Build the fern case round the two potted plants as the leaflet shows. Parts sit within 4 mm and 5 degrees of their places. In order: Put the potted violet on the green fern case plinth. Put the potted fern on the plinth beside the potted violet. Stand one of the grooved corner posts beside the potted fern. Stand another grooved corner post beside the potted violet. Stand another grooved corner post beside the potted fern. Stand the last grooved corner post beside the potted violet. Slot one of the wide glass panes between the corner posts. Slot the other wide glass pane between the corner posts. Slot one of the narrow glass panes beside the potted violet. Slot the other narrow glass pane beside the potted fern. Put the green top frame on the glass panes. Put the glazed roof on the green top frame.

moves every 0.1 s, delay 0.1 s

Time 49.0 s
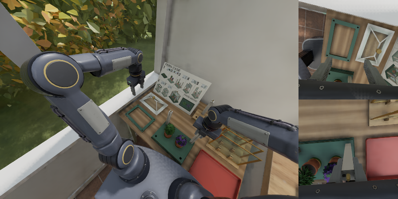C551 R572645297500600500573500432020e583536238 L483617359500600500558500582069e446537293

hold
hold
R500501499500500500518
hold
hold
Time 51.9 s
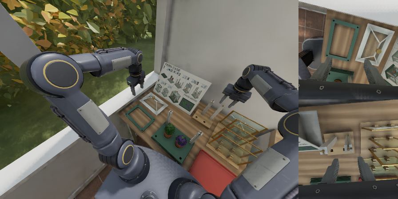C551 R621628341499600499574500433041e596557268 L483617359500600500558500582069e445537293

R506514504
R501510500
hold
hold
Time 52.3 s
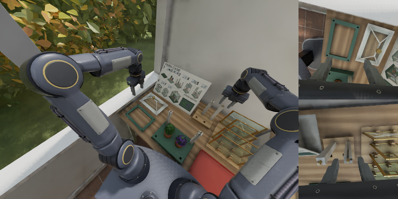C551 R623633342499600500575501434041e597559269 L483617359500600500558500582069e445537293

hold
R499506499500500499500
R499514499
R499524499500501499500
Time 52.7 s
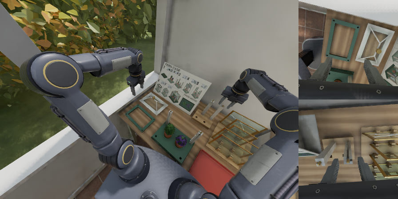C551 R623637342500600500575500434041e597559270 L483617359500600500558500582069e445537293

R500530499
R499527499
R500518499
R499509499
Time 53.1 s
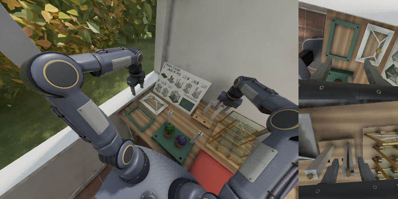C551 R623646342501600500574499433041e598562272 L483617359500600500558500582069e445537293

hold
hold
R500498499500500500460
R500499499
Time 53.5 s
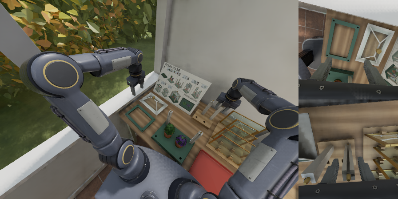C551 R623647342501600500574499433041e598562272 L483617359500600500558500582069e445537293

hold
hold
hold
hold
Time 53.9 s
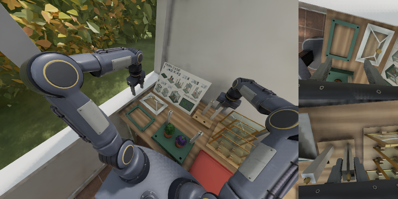C551 R623647342501600500574499433020e598562272 L483617359500600500558500582069e445537293

hold
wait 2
R500495499
R500491499
R500484499
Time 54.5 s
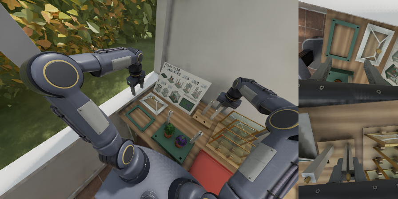C551 R623645342501600500574499433020e598562272 L483617359500600500558500582069e445537293

R499480499
R499482499
R500488499
R500493499
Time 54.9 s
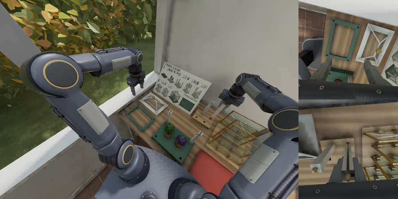C551 R623639342501600500574499433020e597560271 L483617359500600500558500582069e445537293

R500497499
hold
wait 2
R495495497
R489490495
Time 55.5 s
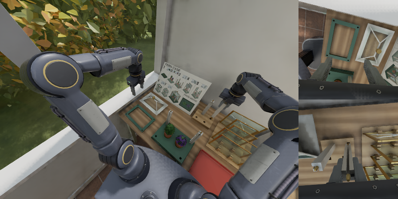C551 R622638342501600500574499433020e597559270 L483617359500600500558500582069e445537293

R478481493
R469475490
R461469487
R456467486
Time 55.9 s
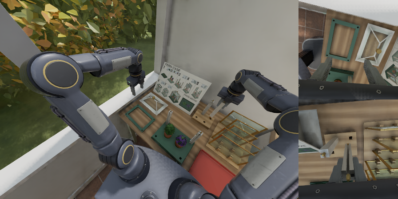C551 R613631339501600500574499433020e592551264 L483617359500600500558500582069e445537293

R453467486
R453469485
R453472485
R452474485
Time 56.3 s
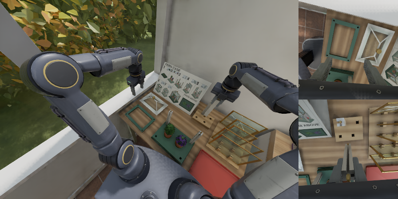C551 R594618334501600500574499433020e585543256 L483617359500600500558500582069e446537293

R450475484
R449476484
R449479484
R449482484
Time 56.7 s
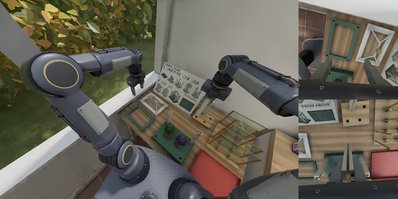C551 R574608328501600500574499433020e578538249 L483617359500600500558500582069e446537293

R448484483
R447486483
R447490483
R447493483
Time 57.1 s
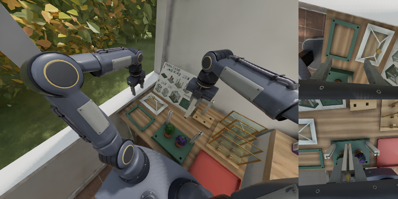C551 R549602320501600500574499433020e573536246 L483617359500600500558500582069e446537293

R446499482
R447505482500501501500
R448513482
R453522483
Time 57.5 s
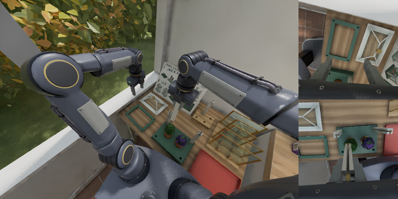C551 R530602314501600500574500432020e566535246 L483617359500600500558500582069e446537293

R459533484500500500500
R468541486
R480548490
R488552492501501501500
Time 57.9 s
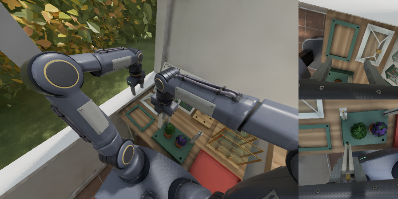C551 R514620308501600500573499432020e560536251 L483617359500600500558500582069e446537293

R496546495
R501537497
R502526498500500500500
R501518498e499505510
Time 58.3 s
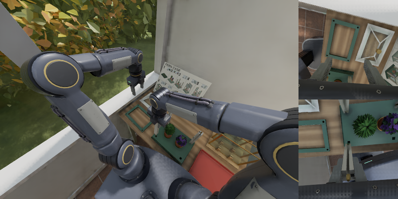C551 R513636307501600500573500431020e556538256 L483617359500600500558500582069e446537293

R501509499
hold
hold
hold
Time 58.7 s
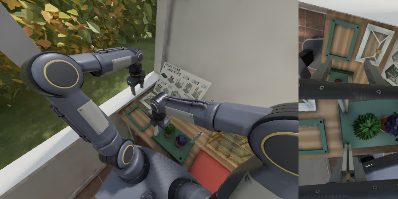C551 R513639307501600500573500431020e557538258 L483617359500600500558500582069e446537293

R501501498
R502504498501500500500
R502506498
R501506498
R500508499
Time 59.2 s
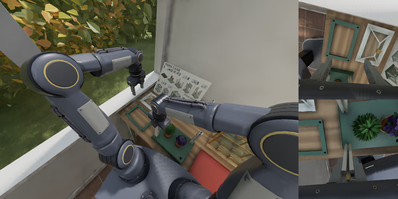C551 R513641307500600501573500432020e556539258 L483617359500600500558500582069e446537293

R501511499
R501511499
R501509498
R501505498
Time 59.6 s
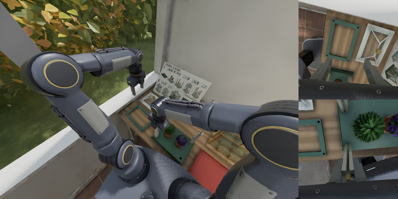C551 R513646307500600501573500431020e555540260 L483617359500600500558500582069e446537293

hold
R500500499
hold
R501500499500500500518
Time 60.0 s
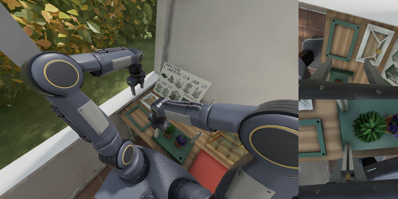C551 R513646307501600501573500431020e555540260 L483617359500600500558500582069e446537293

hold
hold
R500500499
hold
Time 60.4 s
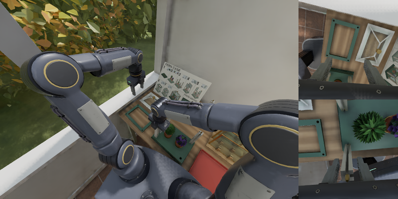C551 R513646307500600501573500431038e555540261 L483617359500600500558500582069e446537293

hold
R500498498
R500493498
R500486499
R501474499
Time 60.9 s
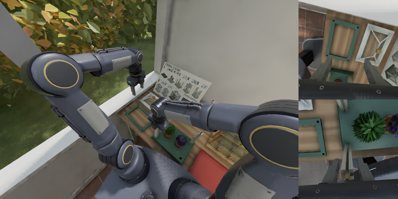C551 R513644307500600501573500431038e556539259 L483617359500600500558500582069e446537293

R502463499500499500500
R508457502500494500500
R516458506500488500503
R527462511500483500500
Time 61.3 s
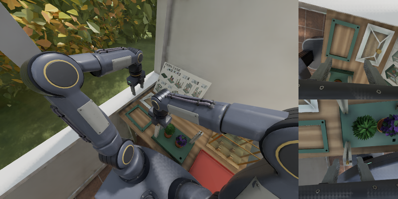C551 R515630308500600501576501436038e561536252 L483617359500600500558500582069e446537293

R534468514500481500500
R539475517500481500500
R542479518500481500500
R543484519500482499500
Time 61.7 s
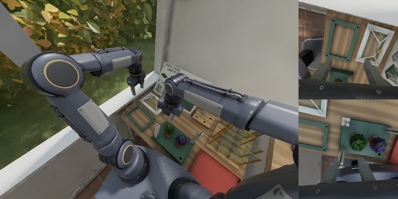C551 R532616316499600501592501461041e570536250 L483617359500600500558500582069e446537293

R544487519500482499500
R546490520500481499500
R545492519500481500500
R546494520500481500500
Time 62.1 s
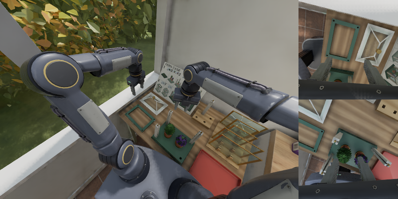C551 R550612324499600501599501487041e577538251 L483617359500600500558500582069e446537293

R546495520500481500500
R546497520500481499500
R546499520500480499500
R545502520501481500500
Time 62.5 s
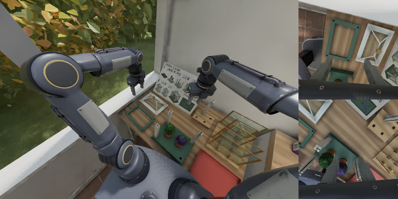C551 R567611332499600500599501511041e583543256 L483617359500600500558500582069e446537293

R545504520501481500500
R545506520500481499500
R545508519500481499500
R544511519500481500500
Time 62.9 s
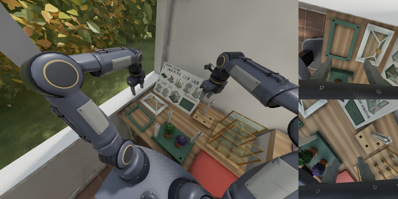C551 R585613341500600500593501537041e589549264 L483617359500600500558500582069e445537293

R544514519501481500500
R541519519501481499500
R538524517501482499500
R530529513500483499500
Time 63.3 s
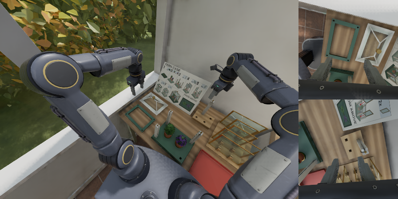C551 R605621350499600500577500563041e595559272 L483617359500600500558500582069e445537293

R524532509500484500500
R513527505501489500500
R505518501
R499508499
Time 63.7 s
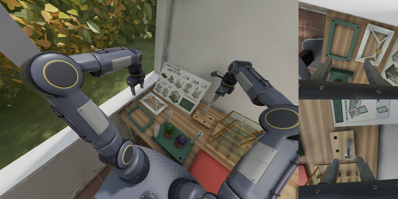C551 R611631353499600500566501575041e598566275 L483617359500600500558500582069e445537293

R499502499
hold
R500499499
R500500499
R499505499500500499500
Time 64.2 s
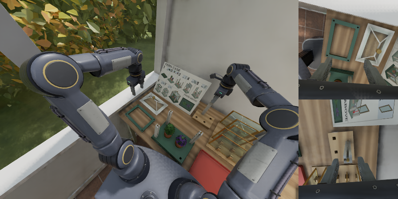C551 R611633353499600500567500575041e599566275 L483617359500600500558500582069e445537293

R499513499
R499523499
R500530498499500500500
R500527498
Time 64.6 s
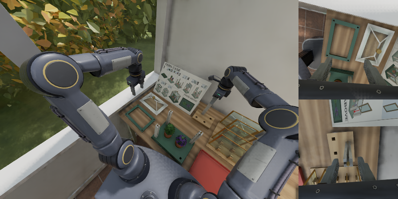C551 R611640353500600500567500575041e599568277 L483617359500600500558500582069e445537293

R500519499
R500509499
hold
hold
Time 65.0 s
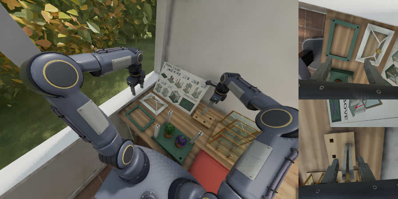C551 R611647353500600499567500575041e600569277 L483617359500600500558500582069e445537293

R500499499500500500460
hold
hold
hold
hold
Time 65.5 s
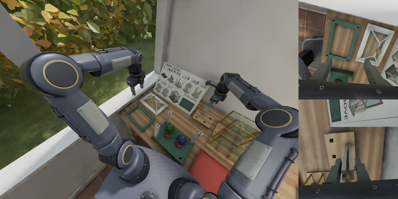C551 R611647353500600499567500575019e600570277 L483617359500600500558500582069e445537293

hold
hold
R500495499
R500491499
R499484499
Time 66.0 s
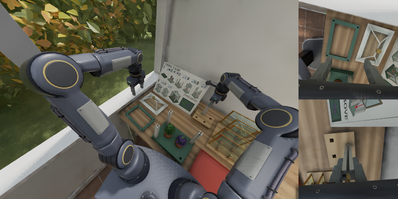C551 R611645353500600499567500575019e600569277 L483617359500600500558500582069e445537293

R499480499
R500481499
R501488499
R500494499
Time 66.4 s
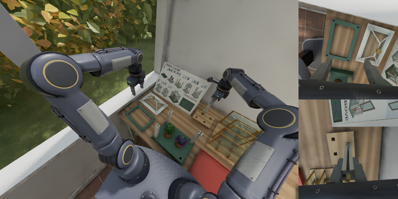C551 R611639353500600499567500575019e599567277 L483617359500600500558500582069e445537293

hold
hold
R500499498
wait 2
R498497494501502500500
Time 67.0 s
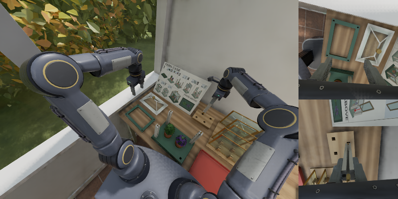C551 R611638353500600499567500575019e599567276 L483617359500600500558500582069e445537293

R496495487501505500500e504490488
R492491475500510500500e504481478
R489488465499515500500
R485484458500518500500
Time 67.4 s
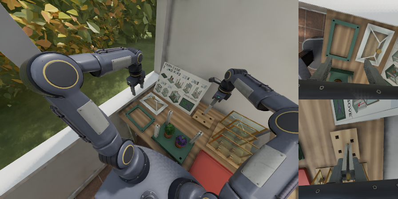C551 R608636344501600500576500565019e600559268 L483617359500600500558500582069e445537293

R484483457500518500500
R484482457499518501500
R483482457499519501500
R482482458499518500500
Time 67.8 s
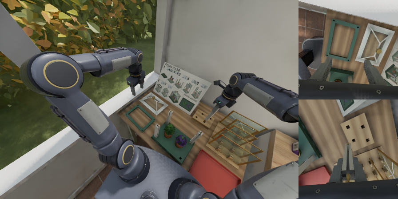C551 R601629327500600500590500543019e596547252 L483617359500600500558500582069e445537293

R482481458499518500500
R481480458500519500500
R480481458500519500500
R477482458500519501500
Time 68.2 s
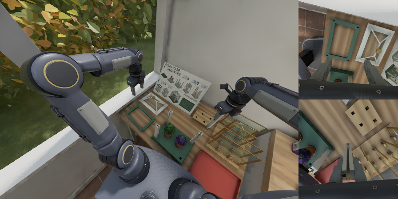C551 R594621310501600500598499517019e590539235 L483617359500600500558500582069e446537293

R476483460499518501500
R475485461499518501500
R473488462499518500500
R470492462500519500500
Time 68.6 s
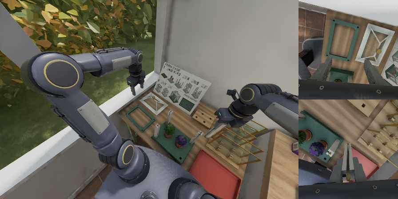C551 R583615294500600499600500491019e585535219 L483617359500600500558500582069e446537293

R467496464500519500500
R465503467499518501500
R464510471499518501500
R463517477500518501500
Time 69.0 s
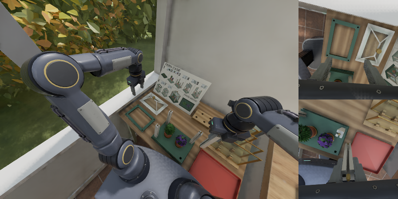C551 R569617280500600499594500465019e581536207 L483617359500600500558500582069e446537294

R463523481500519500500
R465529485500519500500
R467532489500519501500
R472532493500516501500
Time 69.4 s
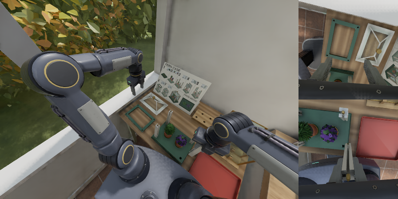C551 R554630274499600499579500439019e582535209 L483617359500600500558500582069e446537294

R479529496500512501500
R488522498500507501500
R495516499
R499508499500501500500
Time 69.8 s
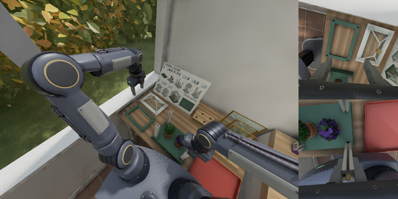C551 R549638273499600499574500432019e583535218 L483617359500600500558500582069e446537293

hold
hold
R500502499501500500500
R501505500501500499500
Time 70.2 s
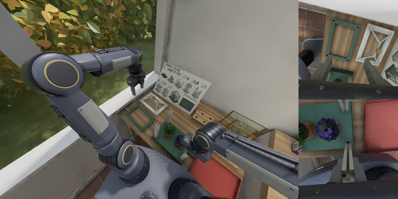C551 R549639273499600500573500432019e583535219 L483617359500600500558500582069e446537294

R501506499
R501507499
R500509499
R500511499
